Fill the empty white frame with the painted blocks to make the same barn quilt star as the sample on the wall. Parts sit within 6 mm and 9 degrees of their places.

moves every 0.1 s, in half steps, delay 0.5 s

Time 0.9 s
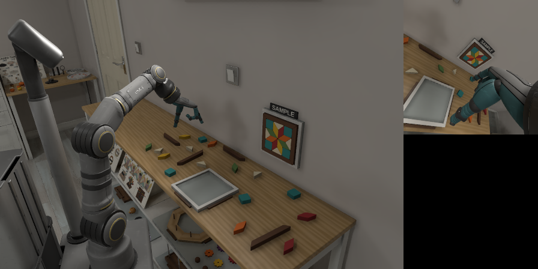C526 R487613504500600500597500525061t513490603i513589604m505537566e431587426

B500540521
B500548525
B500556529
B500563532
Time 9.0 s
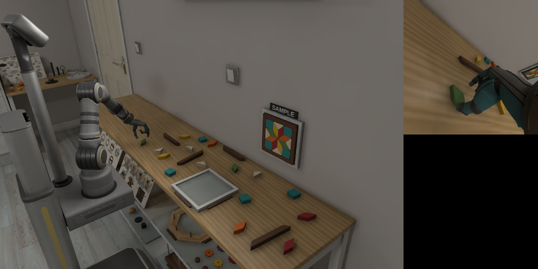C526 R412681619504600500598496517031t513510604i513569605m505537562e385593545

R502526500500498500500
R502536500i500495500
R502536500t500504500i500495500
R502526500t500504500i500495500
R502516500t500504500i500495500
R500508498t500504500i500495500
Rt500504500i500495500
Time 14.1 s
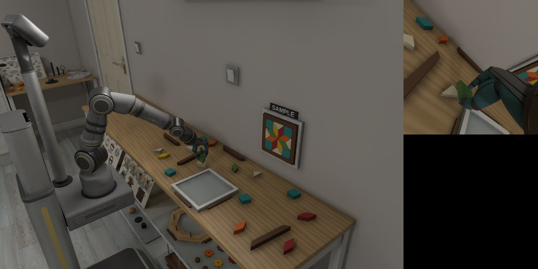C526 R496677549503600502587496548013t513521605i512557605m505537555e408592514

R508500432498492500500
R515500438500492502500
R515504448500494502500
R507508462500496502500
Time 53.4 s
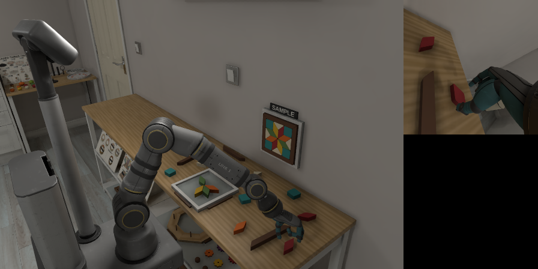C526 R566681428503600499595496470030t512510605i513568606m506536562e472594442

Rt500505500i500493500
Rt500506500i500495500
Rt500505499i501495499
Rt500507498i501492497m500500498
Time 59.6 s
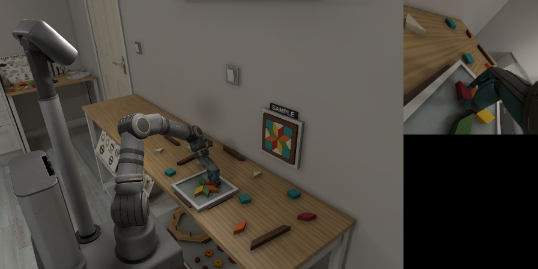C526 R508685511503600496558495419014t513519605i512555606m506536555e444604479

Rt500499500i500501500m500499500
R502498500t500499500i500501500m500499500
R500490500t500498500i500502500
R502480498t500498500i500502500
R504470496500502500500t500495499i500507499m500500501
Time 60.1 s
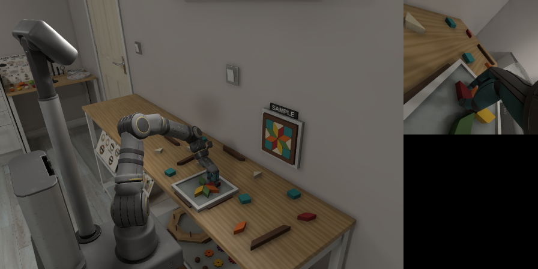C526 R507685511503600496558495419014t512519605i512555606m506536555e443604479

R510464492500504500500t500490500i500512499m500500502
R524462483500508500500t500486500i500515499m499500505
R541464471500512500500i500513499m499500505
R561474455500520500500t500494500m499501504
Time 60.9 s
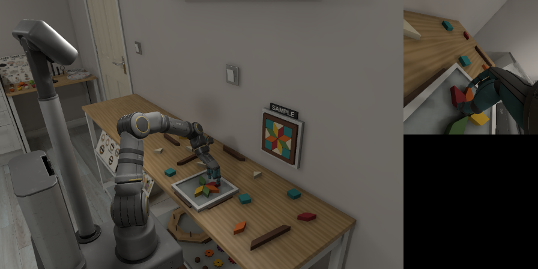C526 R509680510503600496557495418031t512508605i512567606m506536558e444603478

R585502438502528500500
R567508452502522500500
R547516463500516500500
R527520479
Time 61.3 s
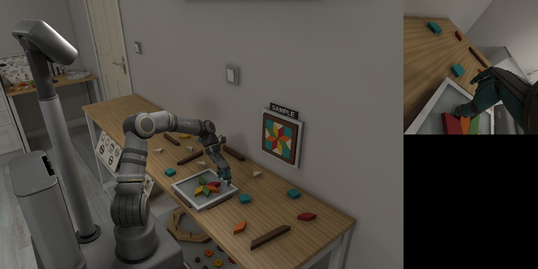C526 R520677502502600496545496411040t513504605i512575605m505537562e450603478

R512520490
hold
R500508500
hold
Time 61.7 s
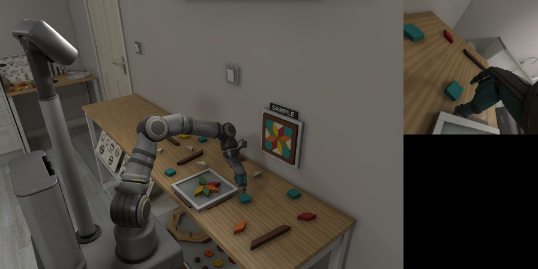C526 R535677492501600497529496404039t513504605i512575605m505537563e459608480

hold
hold
hold
hold
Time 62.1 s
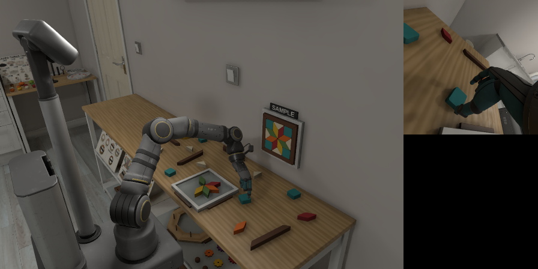C526 R538680489501600496525496403039t513504605i512575605m505537563e462610481

R500512498t499503500i500493501
R500526498
R500536500
R500534500t500502500i500497500
R500526500t500502500i500497500
R500516498i500495500
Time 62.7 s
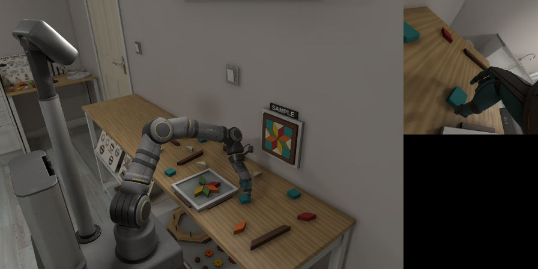C526 R538681490501600496526496403039t513504605i512575605m505537563e462610481

Rt500503500i500495500
Rt500503500i500493500
Rt500504500i500493500
Rt500504500i500493500
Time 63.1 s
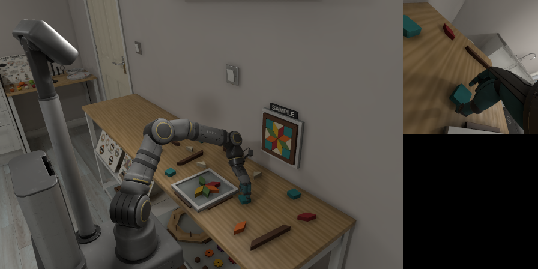C526 R538686490501600496526496403033t512507605i512568606m505537563e463612482

Rt500500499
Rt501504499i501494498m500500499
Rt501507499i501492498m500500497
Ri501494498
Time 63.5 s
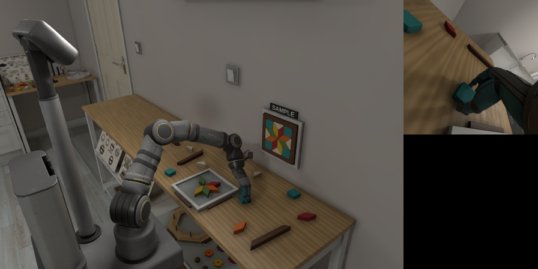C526 R538688490501600496526496403028t512510605i512563606m505537563e463612483

R502496500t500509500i500493499m500500497
R502488498i501493499m500500497
R500476500500498500500t500508500
R496466502500496500500m500500497
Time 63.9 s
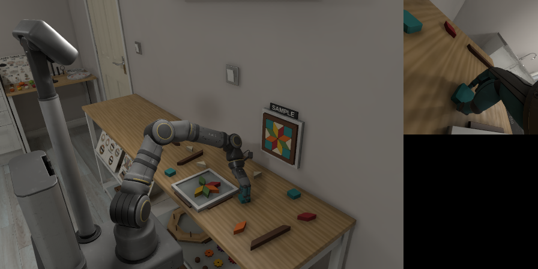C526 R538688490501600496526496403025t512510604i512559606m505537562e463612483

R486460510500492500500
R474458517500486500500
R455462529500478500500
R439468539500468500500
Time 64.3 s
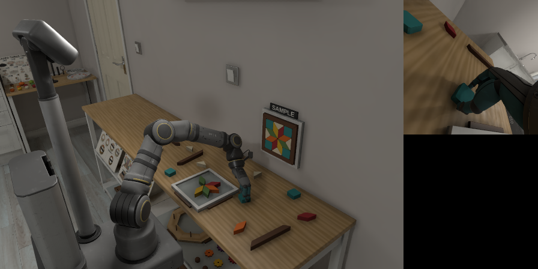C526 R538687490501600496526496403024t513511605i512558606m505537559e463612483

R429478546500464500500
R427488548500462500500
R437498545500466502500
R451506533500474502500
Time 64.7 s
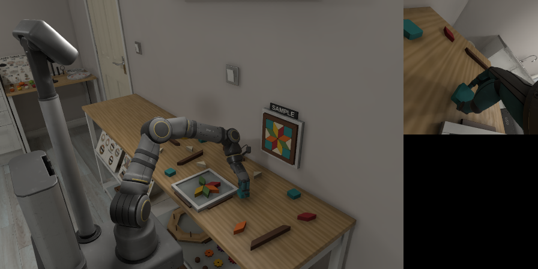C526 R536681491501600496529496404024t513511605i513558606m505537556e460609481

R469512521500482502500
R484514510
R494514504
R500510500
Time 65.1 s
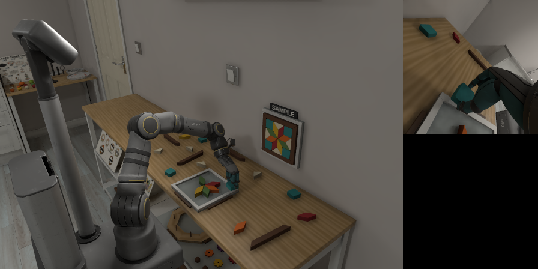C526 R525677498502600497547496412024t513511605i513558606m505537556e451602477

hold
hold
hold
hold
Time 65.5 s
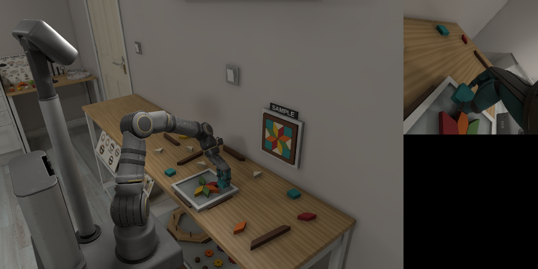C526 R518678503502600497558496419024t513511605i513558606m505537556e447601475

hold
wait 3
R502502498500502500500
R502504498
R502512498
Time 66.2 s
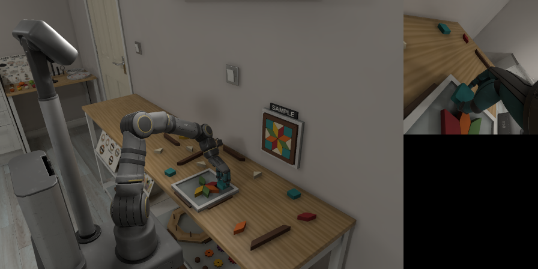C526 R518680503502600497558497419024t513511605i513558606m505537556e447601475

R502518498500502502500
R502524498
R502524498
R500518498
R498512496
hold
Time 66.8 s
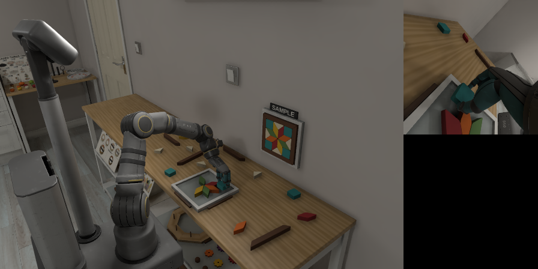C526 R518681503502600497557496418024t513511605i513558606m505537556e447601476

hold
hold
R500502500t501506500i500494499m500500499
Rt500502500i500498500
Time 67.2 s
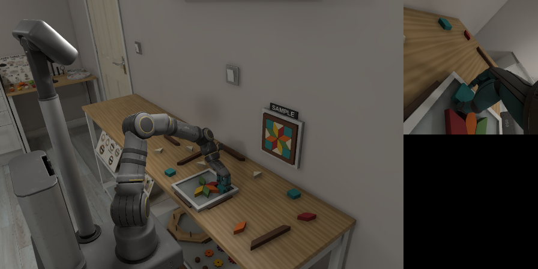C526 R518685502501600497557497418024t513511605i513558606m505537556e448603477

R502502498504500502500t500499500i500501500m500500501
R502498498508500504500t500499500m500500501
R504494496516500510500t500498500i500502500
R504492496520500514500t500497500i500503500
R504492498522500517500t500496500i500506500m500500501
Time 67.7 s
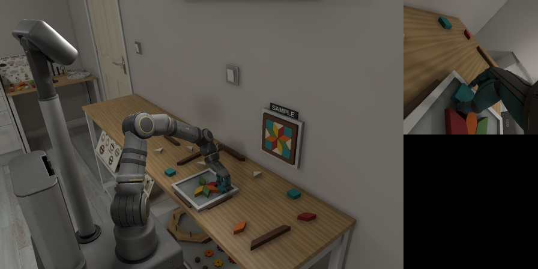C526 R518685502501600497557497418025t513511605i513559606m505537555e448603477

R502494502520500514500t500498500i500507500m500500503
R496496508514500510500t500501499i500505499m500500504
R490498516t500504499m500500504
R486500520t500504500m500500503
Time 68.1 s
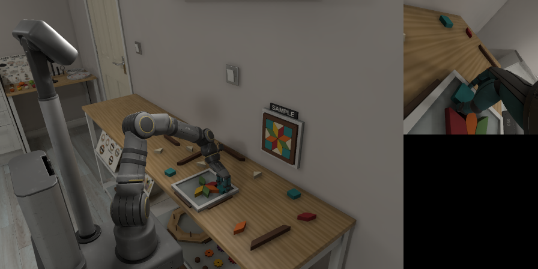C526 R518685502498600502557503418027t513509605i513561606m505537556e449602476

R485500522m500500502
R490500516
R494500510t500501500m500500501
hold
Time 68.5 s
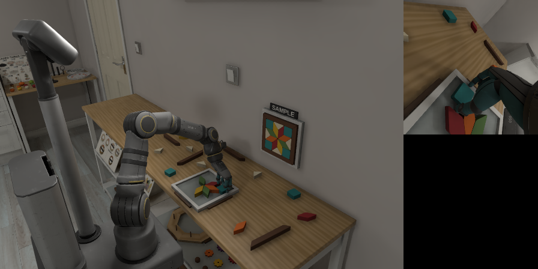C526 R517684503490599512556516419032t513507605i513567605m505537559e451599472

hold
hold
hold
R504496496t500494500i500506500
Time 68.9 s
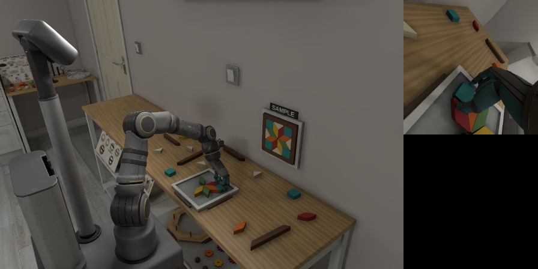C526 R515684506490599513556516419029t513511605i513568605m505537562e450599473

R504490494t500493500i500507500
R506482494
R504476496
R508470496500498500500
R514466496500492498500
R530470495500482496500
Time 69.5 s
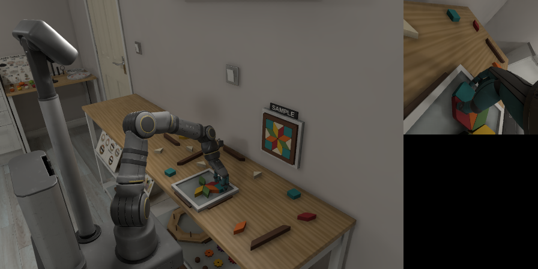C526 R515684507490599513556516419030t513510605i513569605m505537562e450600473

R550478491500472494500
R576490488500456492500
R598496482500444488500
R614498481502434486500
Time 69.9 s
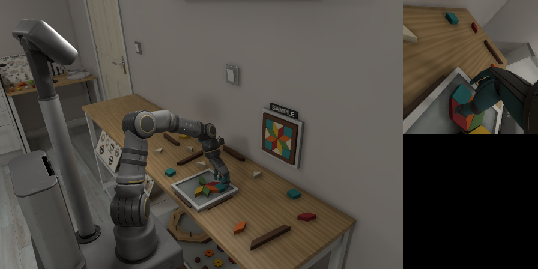C526 R515681506490599513556516419039t513505605i513574605m505537562e450598471

R625500477504430484500
R631500477506426486500
R631500477508424486500
R631500477510424486500
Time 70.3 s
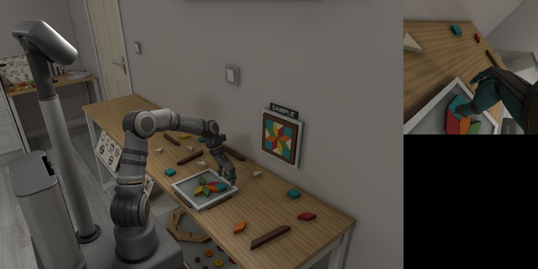C526 R522677505491599511568515428039t513504605i513575605m505537562e452597469

R631500475512424486500
R633500475512426486500
R633500473514426488500
R627498475514430490500
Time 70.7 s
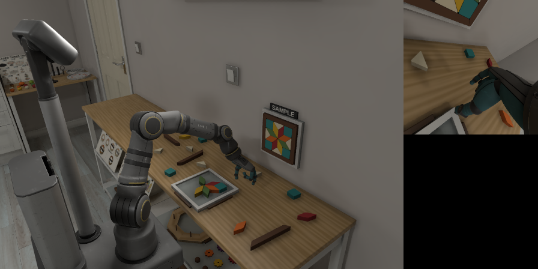C526 R542677502494599510591510459039t513504605i513575605m505537562e458598467

R615498477516436492500
R590504482514450494500
R564512486512464496500
R536518491
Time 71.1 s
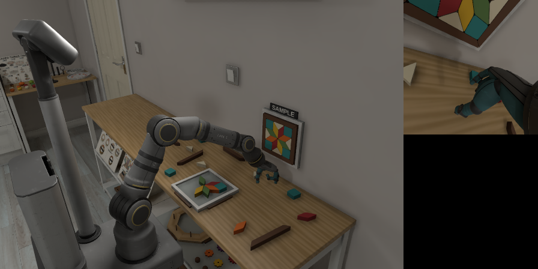C526 R563677499495599513600505502039t513504605i513575605m505537562e473600460

R516518496
R504514498
hold
R500504500
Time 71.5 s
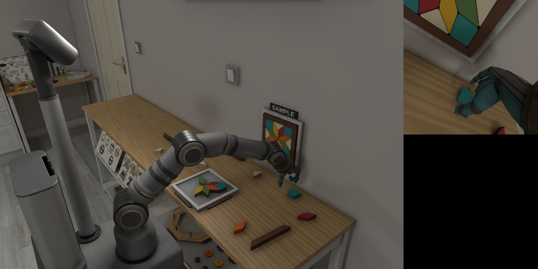C526 R583677496494598517592499539039t513504605i513575605m505537562e492611448

hold
hold
hold
hold
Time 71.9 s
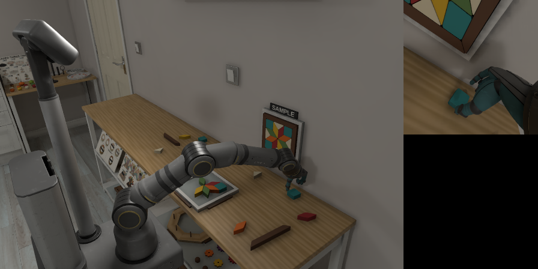C526 R587680495493598519589497546039t513504605i513575605m505537562e497617445

hold
hold
hold
R498500500
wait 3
R502512500500498498500t500502500i500496500
R502526500t500505500i500494500
R502536500i500494500
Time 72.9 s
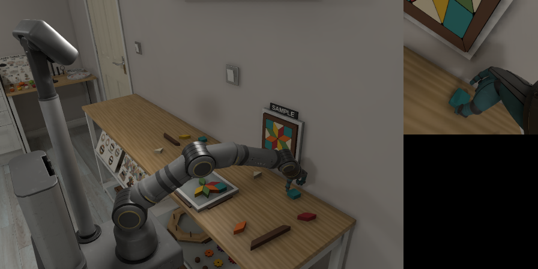C526 R587681495493598520589497546039t513504605i513575605m505537562e497617445

R502534500i500494500
R500524500t500503500i500495500
R500516500t500503500i500495500
Rt500504500i500495500
R500504500500498500500t500504500i500496500
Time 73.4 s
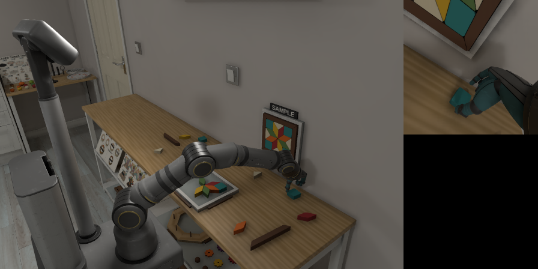C526 R587682495493598520588497547036t513506605i513571605m505537562e498617444

Rt500504500i500496500
Rt500500499i500501500
Rt500504500i500496500m500500499
Rt500506499i501494499m500500497
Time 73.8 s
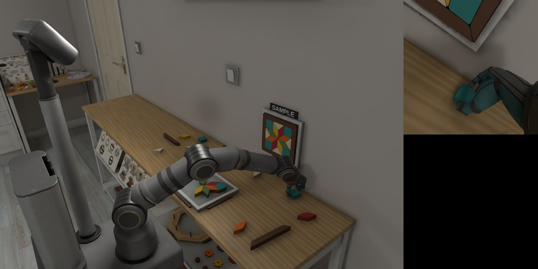C526 R587687495494598520588496547028t513510605i513565605m505537562e499619444

hold
Rt500507499i501493499m500500497
R500494498m500500497
R500486498i500494499
R498474498m500500497
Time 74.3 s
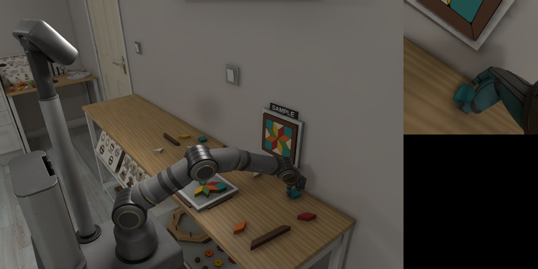C526 R587688495493598520588496548024t513513604i513562605m505537562e499620444

R492466500500496500500
R478460499500488500500
R458458499502476500500
R432460496502462500500
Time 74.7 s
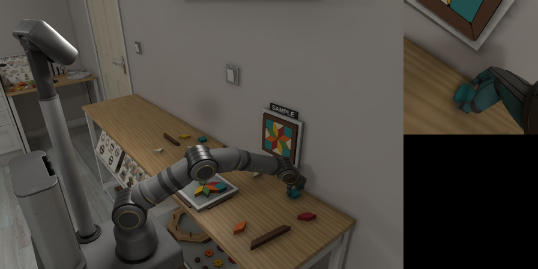C526 R587687495493598520588496548023t513514604i513561605m505537558e499620444

R406466494500448500500
R384476493500436500500
R368486493500428500500
R360494493500424502500
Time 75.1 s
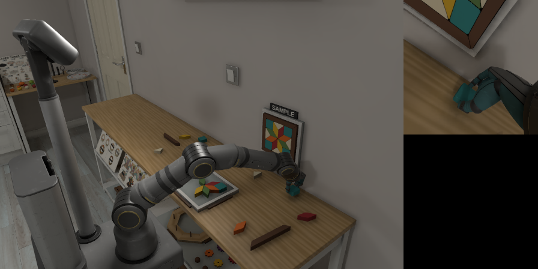C526 R585682495493598519586496551023t513514604i513561605m505537555e498617443

R358498493500422502500
R358498493500422502500
R358498493500422502500
R358498493500422502500
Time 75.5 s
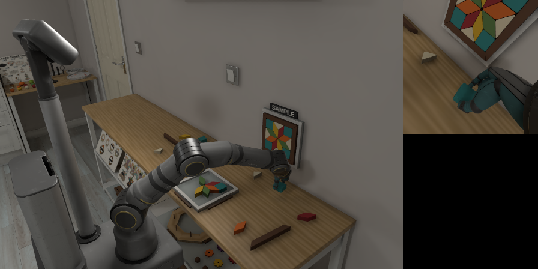C526 R570677494488598517568496573023t513514604i513561605m505537555e492609436

R356500493500422504500
R356500493500420504500
R356500493500420504500
R362498495500424502500
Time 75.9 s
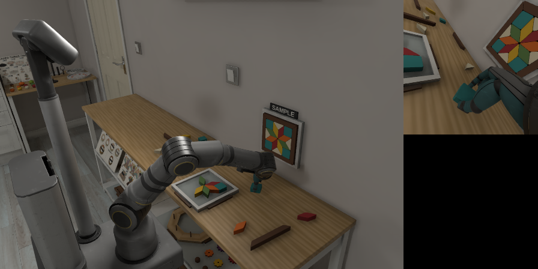C526 R546677492483598510530496595023t513514604i513561605m505537555e486604428

R370498495500430502500
R390502495500440502500
R418508494500454502500
R448512497500470502500
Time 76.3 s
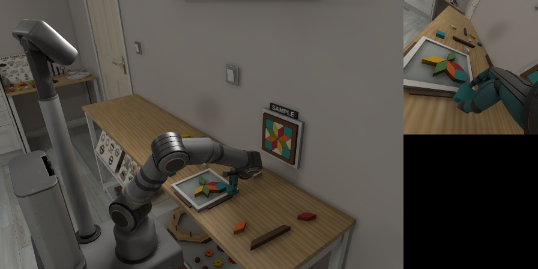C526 R522677490480598501486496599023t513514604i513561605m505537555e480599426

R474514497
R490514500
hold
hold
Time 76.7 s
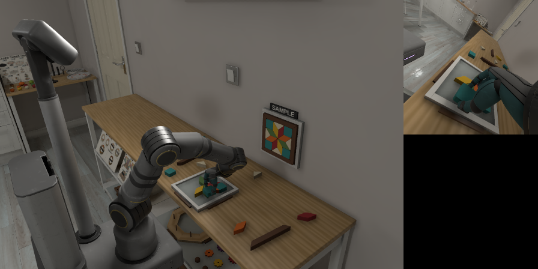C526 R501677489481598493450496586023t513514604i513561605m505537555e474595427

R502502500
hold
hold
hold
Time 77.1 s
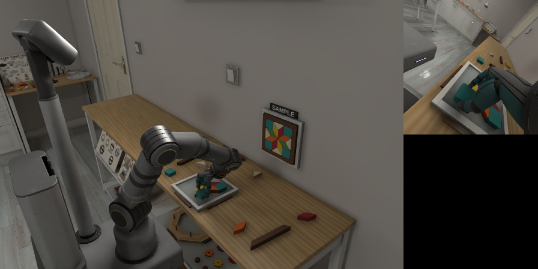C526 R497679488481598491442496581023t513514604i513561605m505537555e474595428

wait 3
R502510500
R502522502
R502528502498500500500
R502526502
R504520502
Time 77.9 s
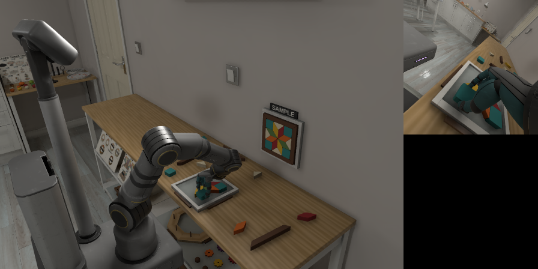C526 R497680488481598491442496581023t513514604i513561605m505537555e474595427

R506512502
hold
R504502500
hold
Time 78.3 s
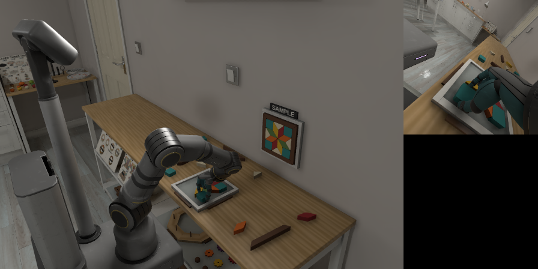C526 R497683489481598491442496581023t513514604i513561605m505537555e476597427

hold
hold
R500500500t500503500i500497500
R500502500t500499500i500499500
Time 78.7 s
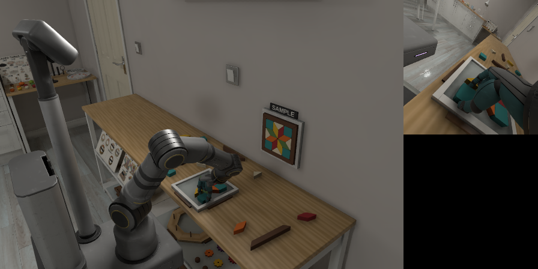C526 R497685489481598490442497581023t513514604i513561605m505537555e479598427

R500500500504500504500i500501500
R502498498508500506500t500498500i500501500
R504496498516500510500t500497500i500502500
R506494496520500514500t500497500i500503500
R504492498524500517500t500496500
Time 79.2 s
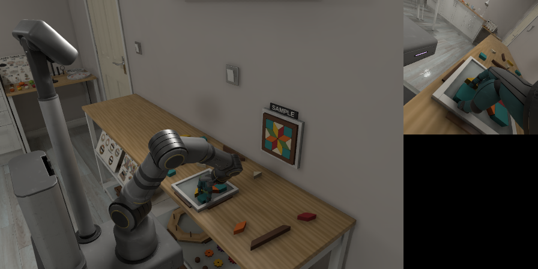C526 R498685489481598490442497581023t513514604i512562605m505537555e479598427

R502492502522500515500
R496494508514500510500t500497500
R492498516
R488500520502500502500t500501500i500501500m500500503
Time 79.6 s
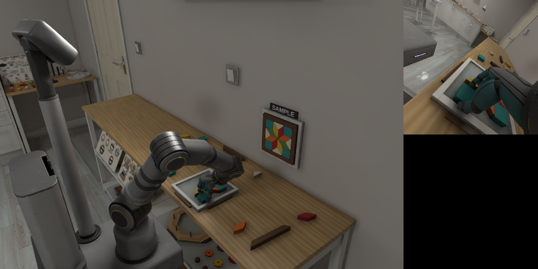C526 R498685489478597495442490581026t513512604i512564605m505537555e480599426

R488502520t500503500m500500504
R490500514
R494500508m500500502
hold
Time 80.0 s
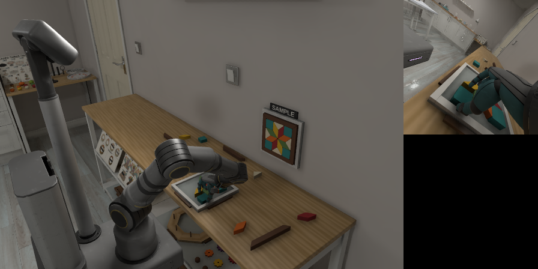C526 R497684490470595506444477579030t513509604i512566605m505537555e483602422

R500500502
Rm500500501
hold
hold
